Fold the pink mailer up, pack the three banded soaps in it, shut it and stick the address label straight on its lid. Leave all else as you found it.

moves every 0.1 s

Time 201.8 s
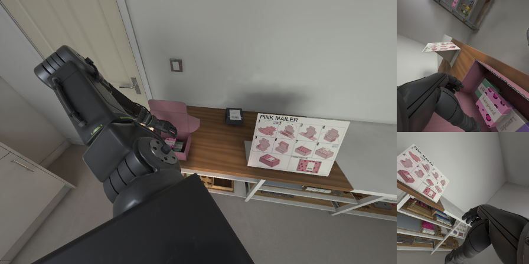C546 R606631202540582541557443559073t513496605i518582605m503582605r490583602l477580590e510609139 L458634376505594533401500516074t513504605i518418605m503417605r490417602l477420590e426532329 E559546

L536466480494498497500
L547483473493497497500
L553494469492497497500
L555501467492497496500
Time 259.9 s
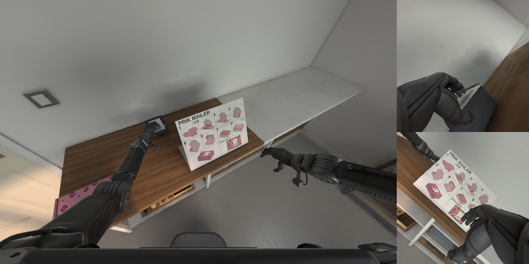C549 R578631319491599515451483586062t512502604i518577605m504576605r489577602l477578591e629553240 L434658392511574566488567427040t513486604i518434605m503434605r490434602l477432592e432612278 E500549

hold
hold
hold
hold
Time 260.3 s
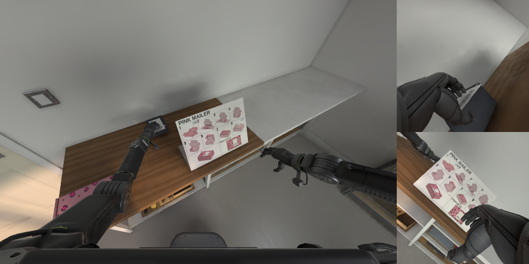C549 R578631319491599515451483586062t512502604i518577605m504576605r489577602l477578591e630553240 L434658392511574566488567427040t513487604i518434605m503434605r490434602l477432592e432612279 E500549

Lt500495500i500505500m500505500r500505500l500505500
hold
Li500505500m500505500r500505500l500505500
Lt500496500i500505500m500505500r500506500l499505500
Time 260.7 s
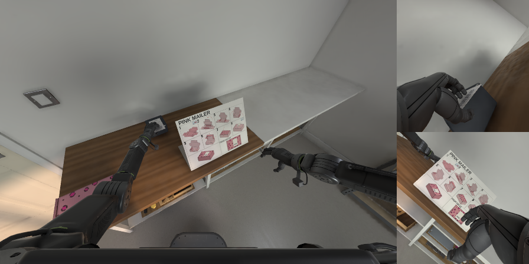C549 R578631319491599515451483586062t512502604i518577605m504576605r489577602l477578591e629553240 L434658392511574566488567427030t513482604i518440605m503440605r490440602l477437592e432612279 E500549

Lt500496500i500505500m500505500r500505500l499505500
Li500505500m500505500r500506500l500505500
Lt500496500i500505500m500505500r500506500l500505500
Lt500496500i500505500m500505500r500506500l500505500
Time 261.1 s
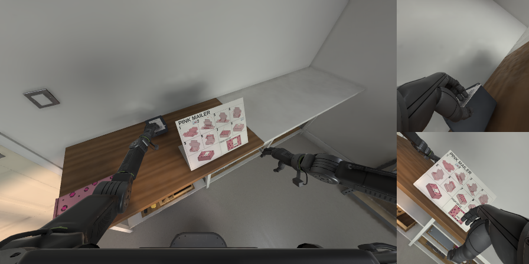C549 R578631319491599515451483586062t512502604i518577605m504576605r489577602l477578591e629553240 L434658392511574566488567427020t513478604i518446605m503445605r490446602l477443592e432612279 E500549

Lt500496500i500505500m500505500r500506500l500505500
Lt500496500i500505500m500500499r500506500l500505500
Lt500496500i500505500m500500499r500506500l500505500
Lt500497499i500502499m500503499r500502499l500505500
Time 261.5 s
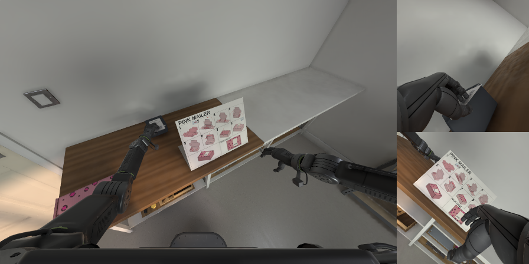C549 R578631319491599515451483586062t512502604i518577605m504576605r489577602l477578591e629553240 L434657392511574566488567427014t513474605i518450606m503447605r489452604l477450592e432612279 E500549

Lt500493498i500504498m500504499r500504498
hold
Li500505498m500504499r500503499l500502500
hold
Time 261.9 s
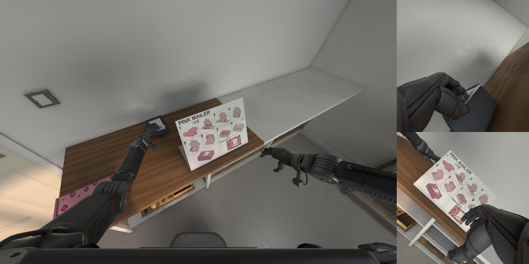C549 R578631319491599515451483586062t512502604i518577605m504576605r489577602l477578591e629553240 L434657392511574566488567427010t513472604i518450605m503449605r489452603l477453592e432612279 E500549

hold
L499493499r501503499
L498485498500500500500
L496475491r501503499
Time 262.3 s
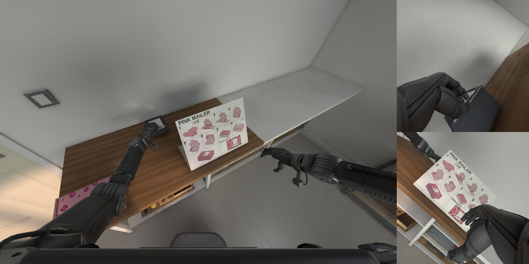C549 R578631319491599515451483586062t512502604i518577605m504576605r489577602l477578591e629553240 L434654392510574566488567427003t513469603i518453604m503452604r490455602l477454592e430612277 E500549

L495470481t500497499i499503500r500501500
L494468466t499497499i499504499m500501500l500501500
L494470459t500494498m500502500e434482467
L496481467t501494498i500503499r500501500e457486477
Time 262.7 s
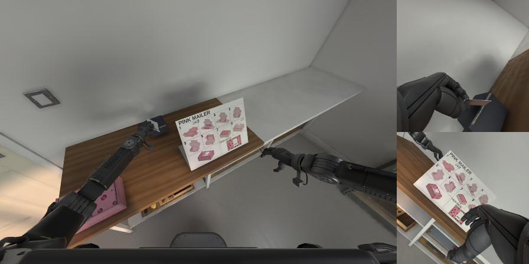C549 R578631319491599515451483586062t512502604i518577605m504576605r489577602l477578591e630553240 L432643382510574567488567427000t513465602i517456604m503453604r490455602l477455592e409609267 E500549

Lt501493498i500504499m500502499l500501500
Lt501493498i500505499m500502500r500501499
Lt501492497i500507498m500503499r500501499l500501500
Lt501491497i500508497m501504499l500502500
